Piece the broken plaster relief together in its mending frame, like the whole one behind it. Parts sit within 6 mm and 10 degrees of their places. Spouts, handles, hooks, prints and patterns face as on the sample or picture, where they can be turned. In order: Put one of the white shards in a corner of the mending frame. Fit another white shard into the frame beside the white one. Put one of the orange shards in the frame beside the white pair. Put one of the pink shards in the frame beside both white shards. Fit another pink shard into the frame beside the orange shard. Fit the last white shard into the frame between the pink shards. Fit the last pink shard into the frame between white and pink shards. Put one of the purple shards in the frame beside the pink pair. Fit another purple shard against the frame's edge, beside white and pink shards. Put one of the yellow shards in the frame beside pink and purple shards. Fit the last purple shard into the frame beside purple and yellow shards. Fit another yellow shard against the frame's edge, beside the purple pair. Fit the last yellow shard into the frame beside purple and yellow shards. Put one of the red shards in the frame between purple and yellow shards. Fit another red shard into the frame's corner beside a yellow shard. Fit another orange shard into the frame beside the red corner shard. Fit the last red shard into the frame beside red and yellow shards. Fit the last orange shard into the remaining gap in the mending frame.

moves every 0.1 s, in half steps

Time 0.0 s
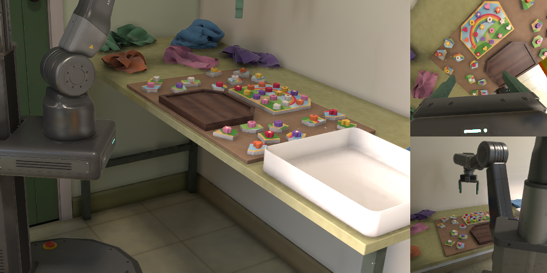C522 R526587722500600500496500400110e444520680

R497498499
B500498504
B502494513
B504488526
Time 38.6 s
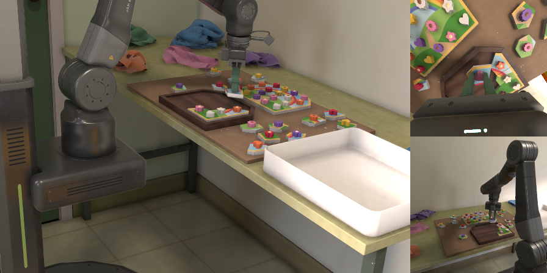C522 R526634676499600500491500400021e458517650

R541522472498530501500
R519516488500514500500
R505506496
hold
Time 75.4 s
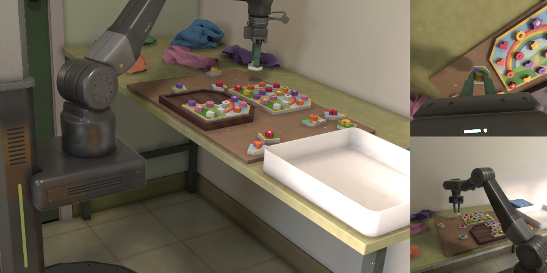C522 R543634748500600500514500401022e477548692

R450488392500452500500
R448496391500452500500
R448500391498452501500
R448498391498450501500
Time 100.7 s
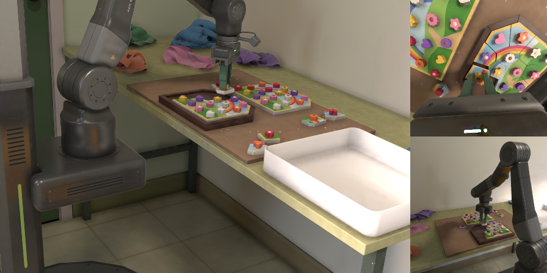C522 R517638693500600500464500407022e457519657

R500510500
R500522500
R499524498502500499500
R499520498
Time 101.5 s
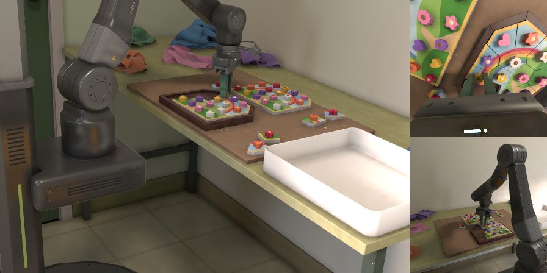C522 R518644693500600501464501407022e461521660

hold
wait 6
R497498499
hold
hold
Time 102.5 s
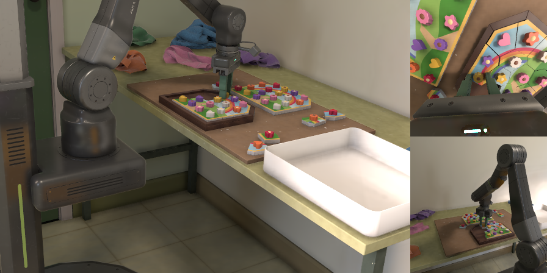C522 R518645693500600501464501407032e461521660

hold
R499476503500498500500
R497458511499494498500
R494458540499484498500
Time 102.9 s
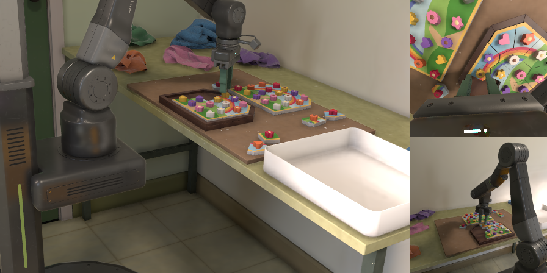C522 R518639695500600500467501405032e458520658

R491472570500472500500
R490486598500464500500
R488496611500460500500
R488504613500460500500
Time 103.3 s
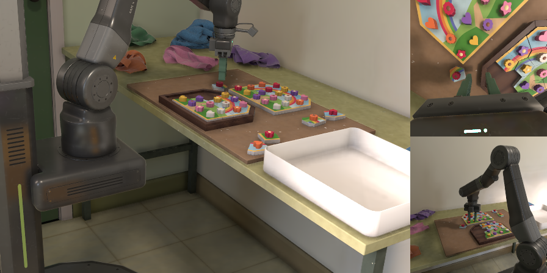C522 R515636717500600500494500400032e458522667

R490514604500462500500
R492526574500470500500
R495532542502480499500
R499522515502490499500
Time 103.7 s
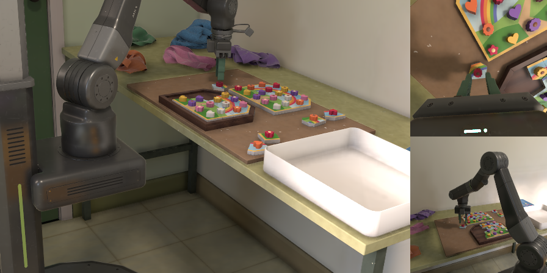C522 R514642731500600500514500401032e460529678

hold
hold
hold
hold
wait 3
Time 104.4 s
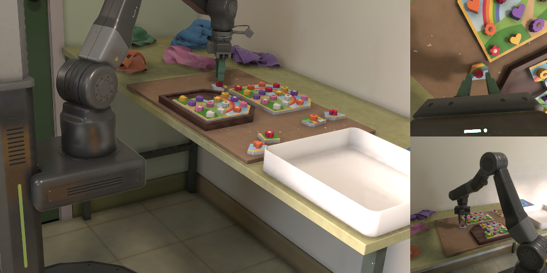C522 R514643731500600500514500401032e460529679

R499510496501498502500
R499520496
R499522498
R499518498500500500480
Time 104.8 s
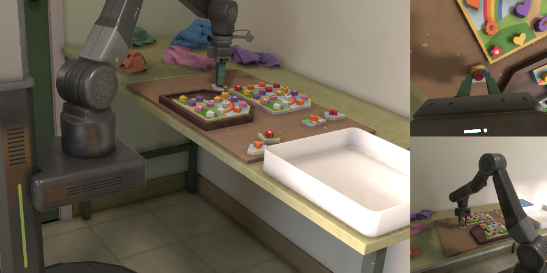C522 R514647731500600500515500401032e461531680

R499512498
hold
R499500498
hold
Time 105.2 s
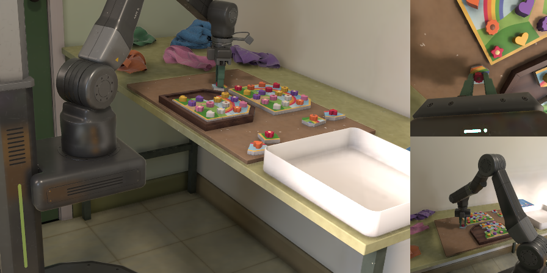C522 R514648731500600500515500401022e462531681

hold
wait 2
R499476496500498500500
R498452494500494500500
R493438479500482500500
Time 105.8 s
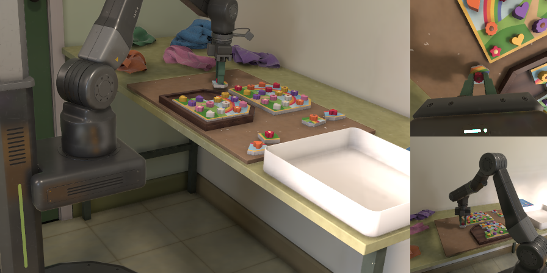C522 R514643730500600500517500401022e461529679

R490442461500470500500
R485454433500462500500
R480472412500456500500
R476486399500454500500
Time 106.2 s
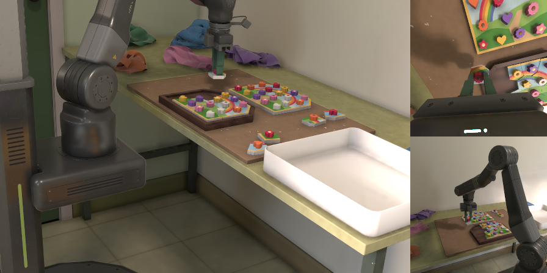C522 R511634717500600500543500410022e455522667

R473496395500452500500
R475504397498454501500
R476508407498458501500
R482516432500466500500
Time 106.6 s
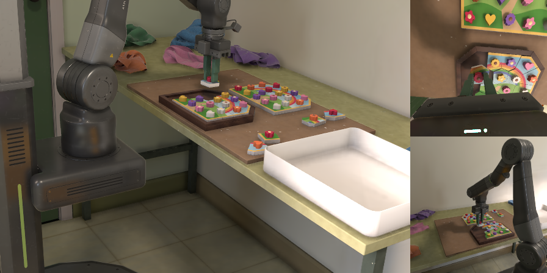C522 R506634696499600500571500429022e449516654

R488520458500478500500
R496514480498490501500
hold
R500500500
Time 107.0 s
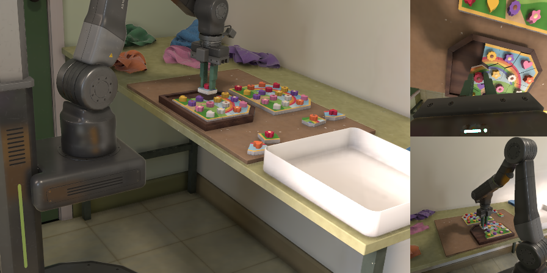C522 R505637690499600499578500437022e449515653

hold
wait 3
R498500501
hold
hold
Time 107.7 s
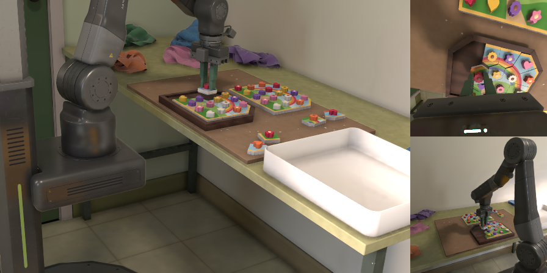C522 R504637691499600499577500437022e449515653

hold
R499510498501498497500
R499522498
R499524498500500500500
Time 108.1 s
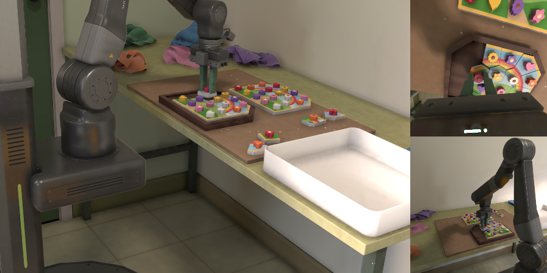C522 R504641691500600500578500437022e450516654

R501520497
R501514496
R500510494
R499508496
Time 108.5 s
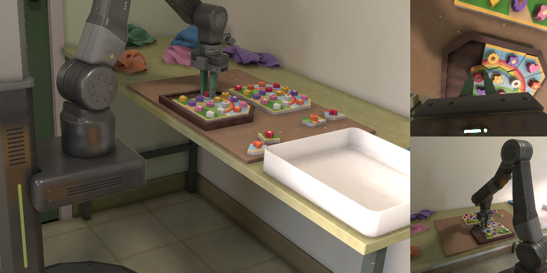C522 R505643690500600500578500437022e452517656

R499506498500500500510
hold
R499500498
hold
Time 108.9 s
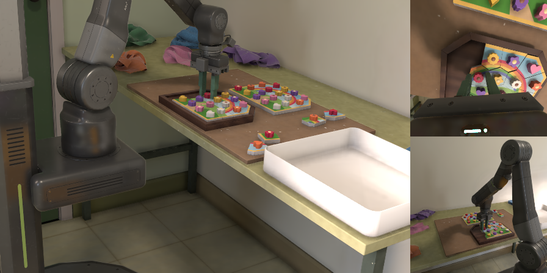C522 R505644690500600500578500437032e453517656

hold
hold
R501478496
R505460488
R520460464500504500500
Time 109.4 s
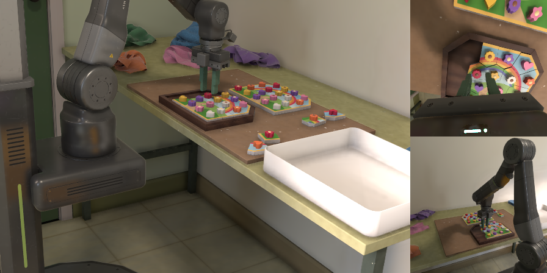C522 R506639688500600500578500437032e451516653

R537472440500508500500
R553484418500512500500
R560492405500512500500
R562498400500512500500
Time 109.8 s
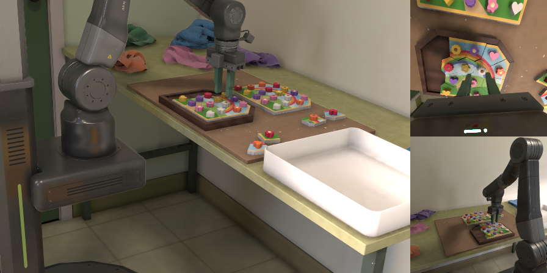C522 R518636670499600500572501431032e453515647

R564500398499512498500
R564500398499512498500
R564500398497514499500
R564500398497514499500
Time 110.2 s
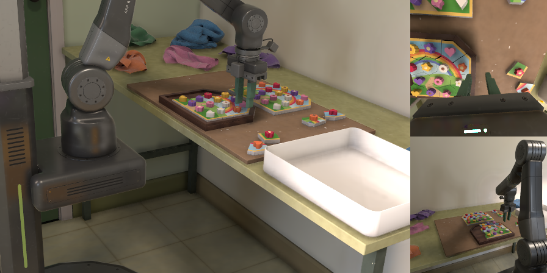C522 R531636648500600500565500424032e461516641

R564500398500512500500
R561506403500512500500
R555516411497510499500
R539528437497508499500
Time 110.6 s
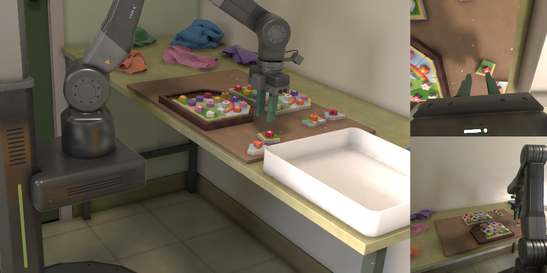C522 R544639628500600500559501419032e472520635

R522534464499506498500
R508522487
R501506497
hold
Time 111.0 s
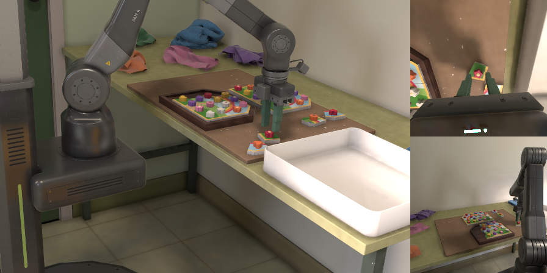C522 R546643625500600501557500418032e477523633

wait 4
R496498501
hold
hold
hold
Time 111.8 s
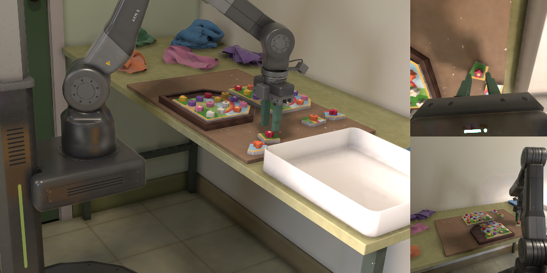C522 R546643626500600500557500418032e477522633

R500510500498500501500
R500522500
R498524501
R498516501500500500480
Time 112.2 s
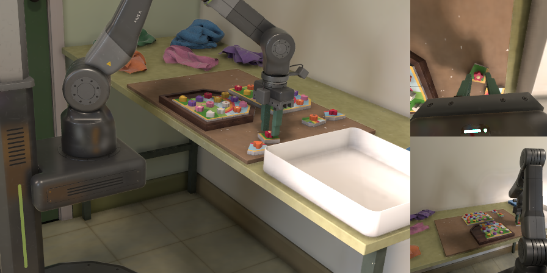C522 R546646626500600500557500418032e479524634

R498508501
R498506501
hold
hold
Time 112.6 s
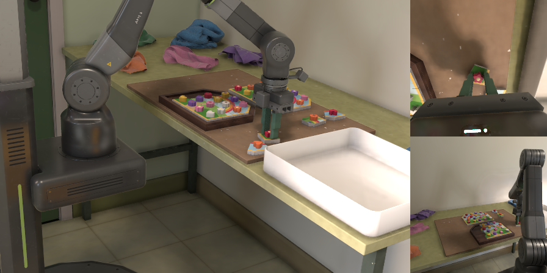C522 R546648626500600500557500418022e480525634

hold
hold
hold
R496470501500504500500
R492442507500508500500
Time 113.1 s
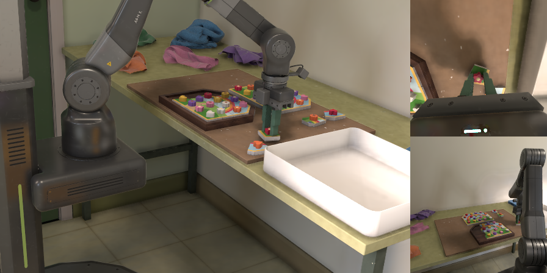C522 R546646626500600500556500417022e479524634

R475432521500518500500
R458440539500530500500
R436460563500540500500
R418480579500544500500
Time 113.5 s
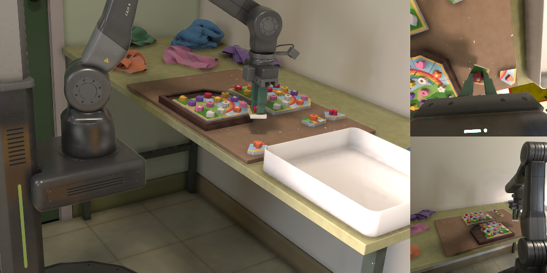C522 R536634636500600499534499406022e465517635

R411492588502546499500
R409496588502548499500
R407500589501548502500
R409500588501548502500
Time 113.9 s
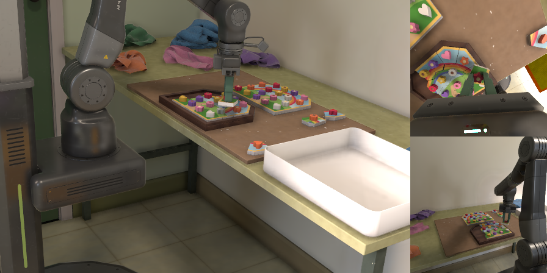C522 R516633655500600499499499400022e451513639

R409500588503548501500
R409500590503548501500
R409500590503548501500
R409500590503548501500
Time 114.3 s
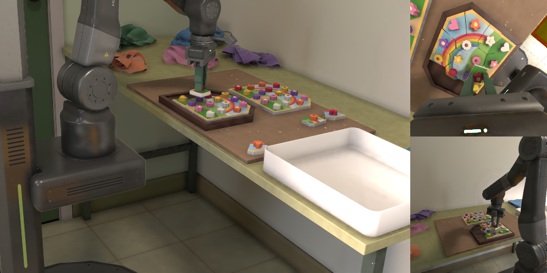C522 R497633674500600500464500407022e440511639

R411502588503546501500
R416508580501544502500
R437518560501534502500
R460524540503522501500
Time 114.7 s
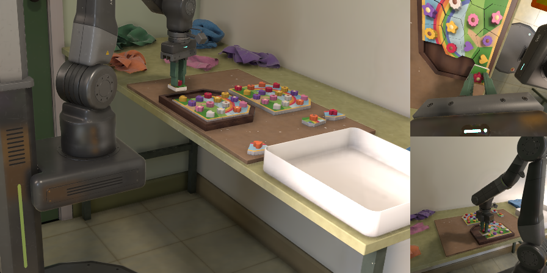C522 R481636689500600500439500421022e435511642

R481518521503512501500
hold
hold
hold
hold
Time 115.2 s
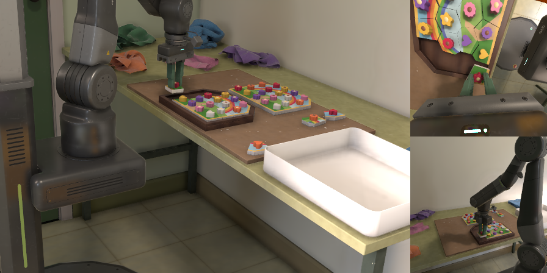C522 R480637691499600501436500423022e436512644

hold
R501500497
hold
R501500497
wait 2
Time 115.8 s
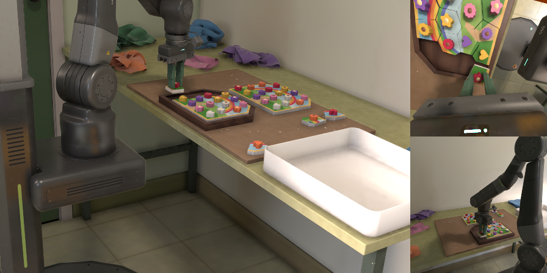C522 R480638690499600501436500423022e436512644

R500512500
R500522500
R500524500
R499520498499500498500
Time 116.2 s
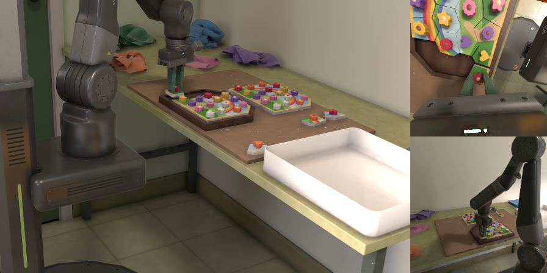C522 R480641690499600500436500423022e438512648

R497516499
R497510499
R499508498
R499506498500500500510
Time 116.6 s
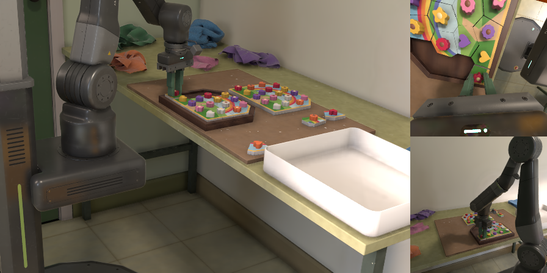C522 R480644690500600500437500423022e439513650

hold
hold
hold
hold
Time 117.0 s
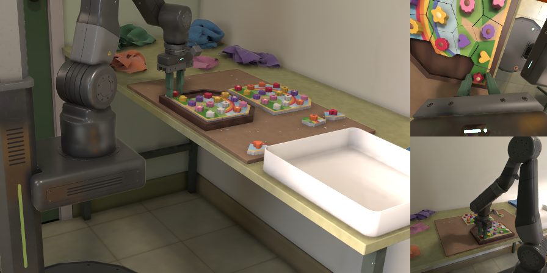C522 R480645690500600500437500423032e439513650

hold
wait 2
R504478499
R513458496
R540458487500498500500
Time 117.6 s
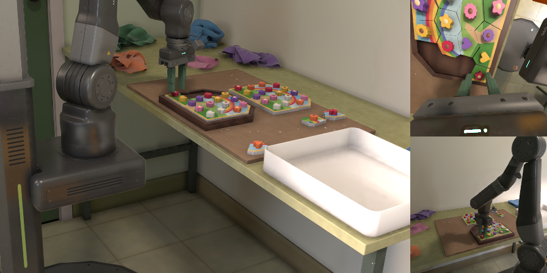C522 R482639690500600500437500423032e438512647

R569472478
R596486471500498500500
R612494468500498500500
R617498464500498500500
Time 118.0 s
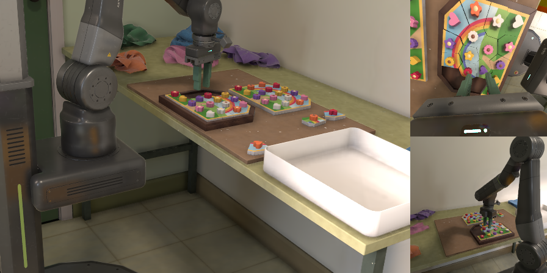C522 R503636684499600500438500422032e445513647

R619500464
R619500464499496498500
R619500466
R617500466
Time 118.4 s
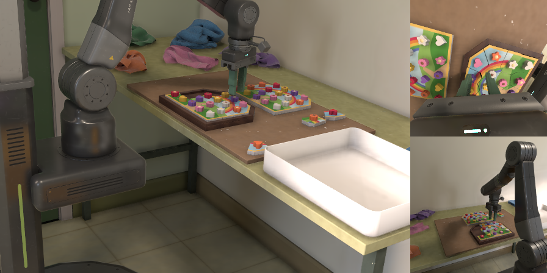C522 R529636676499600501439500420032e460518650

R617500464499498498500
R617500464499496498500
R617500464
R617500464499498498500
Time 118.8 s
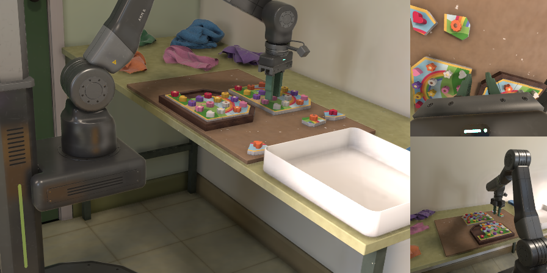C522 R554636669499600500441500419032e477526651

R615500465499498498500
R609504467499498498500
R600514470499498498500
R571526479
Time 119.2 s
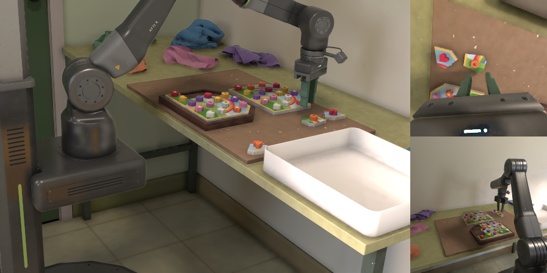C522 R577639662500600500442500418032e494537651

R541532489
R515522495
R504506499
R498498501500498500500
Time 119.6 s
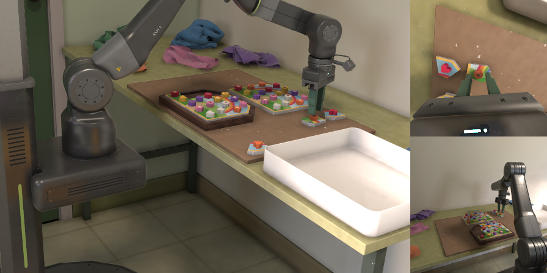C522 R581643661500600500442500418032e499541651

hold
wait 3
R496498501
R494498502
hold
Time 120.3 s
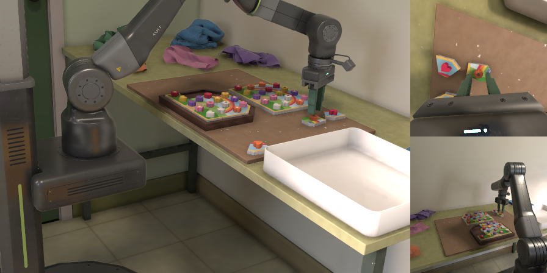C522 R581643661500600500443500418032e499541651

hold
hold
R498510501
R497520499
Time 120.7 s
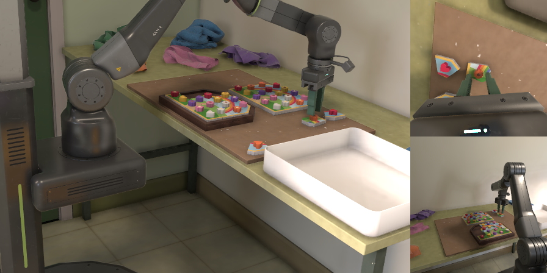C522 R581643661500600500443500418032e499542651

R497522499
R500514500499502498480
R500510500
R498506501500500500500
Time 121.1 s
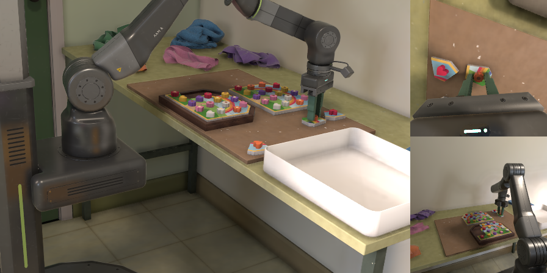C522 R581647661500600500442500418027e500543652

hold
hold
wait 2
R496476501500498500500
R492450502500492500500
